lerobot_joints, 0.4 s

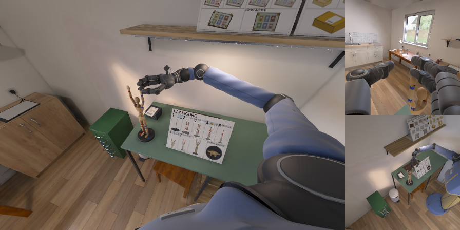R joints 57 59 -52 113 -31 47 158, 677 -97 467, -15 99 -4, 99 15 3, 35, tips 0 -30 177, 15 28 178, -15 28 178. Torso joints 860. Base. Head -22 44. Camera 132 -39 780, 67 -27 -69, -38 -93 0
{"j1.pos": 56.9, "j2.pos": 58.8, "j3.pos": -52.0, "j4.pos": 112.7, "j5.pos": -31.2, "j6.pos": 46.7, "j7.pos": 158.0, "grip.pos": 23, "thumb_x.pos": 0.0, "thumb_y.pos": -29.7, "thumb_z.pos": 176.9, "index_x.pos": 15.2, "index_y.pos": 28.0, "index_z.pos": 178.0, "middle_x.pos": -15.2, "middle_y.pos": 27.8, "middle_z.pos": 177.9, "t1.pos": 860.4, "forward.pos": 0.0, "left.pos": 0.0, "turn_left.pos": 0.0, "pan.pos": -22.2, "tilt.pos": 43.6}

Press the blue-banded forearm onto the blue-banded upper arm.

{"j1.pos": 56.8, "j2.pos": 58.8, "j3.pos": -52.3, "j4.pos": 112.4, "j5.pos": -31.4, "j6.pos": 46.7, "j7.pos": 157.9, "grip.pos": 23, "thumb_x.pos": 0.0, "thumb_y.pos": -29.8, "thumb_z.pos": 176.9, "index_x.pos": 15.2, "index_y.pos": 28.5, "index_z.pos": 178.0, "middle_x.pos": -15.2, "middle_y.pos": 28.5, "middle_z.pos": 177.9, "t1.pos": 859.9, "forward.pos": 0.0, "left.pos": 0.0, "turn_left.pos": 0.0, "pan.pos": -22.2, "tilt.pos": 43.5}
